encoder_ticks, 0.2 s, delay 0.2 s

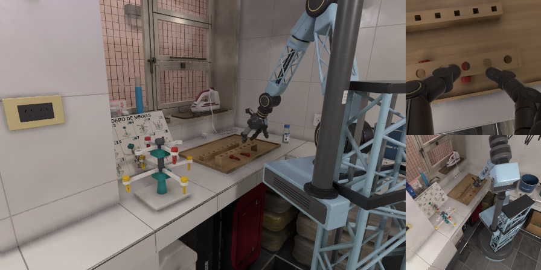R joints 16 17 17 137 -18 -2 92, 626 20 115, 49 9 -87, 25 -97 5, 38, tips 0 -32 176, 30 123 158, 0 29 178, -30 123 159. Torso joints 501. Base. Camera -502 727 503, 90 -34 -27, -35 -94 1
2226,2236,2238,3603,1843,2024,3093,38,0,-32,176,30,123,158,0,29,178,-30,123,159,501,0,0,2048

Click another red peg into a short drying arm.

2227,2239,2238,3601,1843,2024,3093,38,0,-32,176,30,124,158,0,30,178,-30,125,157,501,-36,0,2046
